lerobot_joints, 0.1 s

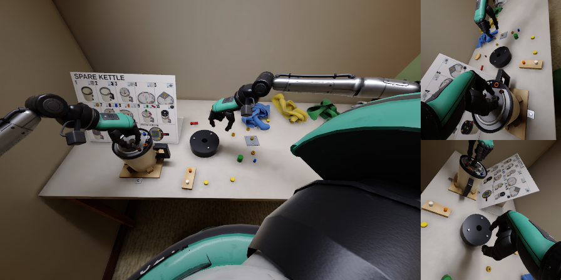R joints 63 92 -75 123 87 -39 -8, 406 -298 158, 0 0 -100, 80 59 0, 25, tips 15 19 124, 15 74 126, 6 44 74, -10 41 66, -21 39 59. L joints 66 32 -67 90 86 -65 -33, 488 10 163, 0 1 -100, -14 99 1, 7, tips 16 -31 125, 16 -60 126, 7 -45 63, -10 -43 56, -22 -42 51. Torso joints 316. Base. Head -32 48. Camera 91 -42 567, 52 -35 -77, -53 -85 3
{"right_j1.pos": 62.5, "right_j2.pos": 92.2, "right_j3.pos": -75.2, "right_j4.pos": 122.6, "right_j5.pos": 87.1, "right_j6.pos": -39.2, "right_j7.pos": -7.5, "right_grip.pos": 26, "right_thumb_x.pos": 14.9, "right_thumb_y.pos": 19.3, "right_thumb_z.pos": 124.5, "right_index_x.pos": 15.3, "right_index_y.pos": 74.5, "right_index_z.pos": 125.7, "right_middle_x.pos": 6.3, "right_middle_y.pos": 43.6, "right_middle_z.pos": 74.1, "right_ring_x.pos": -10.2, "right_ring_y.pos": 40.6, "right_ring_z.pos": 66.4, "right_little_x.pos": -21.2, "right_little_y.pos": 38.9, "right_little_z.pos": 59.3, "left_j1.pos": 66.4, "left_j2.pos": 32.5, "left_j3.pos": -67.4, "left_j4.pos": 90.3, "left_j5.pos": 86.4, "left_j6.pos": -65.3, "left_j7.pos": -33.0, "left_grip.pos": 7, "left_thumb_x.pos": 15.7, "left_thumb_y.pos": -30.6, "left_thumb_z.pos": 124.8, "left_index_x.pos": 16.4, "left_index_y.pos": -60.1, "left_index_z.pos": 126.1, "left_middle_x.pos": 6.8, "left_middle_y.pos": -45.2, "left_middle_z.pos": 62.9, "left_ring_x.pos": -10.0, "left_ring_y.pos": -43.4, "left_ring_z.pos": 55.8, "left_little_x.pos": -22.0, "left_little_y.pos": -42.1, "left_little_z.pos": 51.1, "t1.pos": 316.2, "forward.pos": 0.0, "left.pos": 0.0, "turn_left.pos": 0.0, "pan.pos": -32.0, "tilt.pos": 48.0}

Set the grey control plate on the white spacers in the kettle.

{"right_j1.pos": 60.8, "right_j2.pos": 93.4, "right_j3.pos": -76.7, "right_j4.pos": 114.3, "right_j5.pos": 106.7, "right_j6.pos": -39.7, "right_j7.pos": -37.9, "right_grip.pos": 26, "right_thumb_x.pos": 15.0, "right_thumb_y.pos": 19.1, "right_thumb_z.pos": 124.5, "right_index_x.pos": 15.2, "right_index_y.pos": 74.5, "right_index_z.pos": 125.6, "right_middle_x.pos": 6.3, "right_middle_y.pos": 43.7, "right_middle_z.pos": 73.5, "right_ring_x.pos": -10.3, "right_ring_y.pos": 40.6, "right_ring_z.pos": 66.4, "right_little_x.pos": -21.5, "right_little_y.pos": 38.8, "right_little_z.pos": 59.4, "left_j1.pos": 67.8, "left_j2.pos": 34.4, "left_j3.pos": -65.5, "left_j4.pos": 90.9, "left_j5.pos": 88.7, "left_j6.pos": -67.9, "left_j7.pos": -33.9, "left_grip.pos": 22, "left_thumb_x.pos": 15.7, "left_thumb_y.pos": -21.4, "left_thumb_z.pos": 124.3, "left_index_x.pos": 15.4, "left_index_y.pos": -71.4, "left_index_z.pos": 125.6, "left_middle_x.pos": 6.8, "left_middle_y.pos": -45.2, "left_middle_z.pos": 67.5, "left_ring_x.pos": -9.9, "left_ring_y.pos": -41.8, "left_ring_z.pos": 59.9, "left_little_x.pos": -22.0, "left_little_y.pos": -41.5, "left_little_z.pos": 54.6, "t1.pos": 316.2, "forward.pos": 0.0, "left.pos": 0.1, "turn_left.pos": 0.0, "pan.pos": -32.0, "tilt.pos": 48.0}
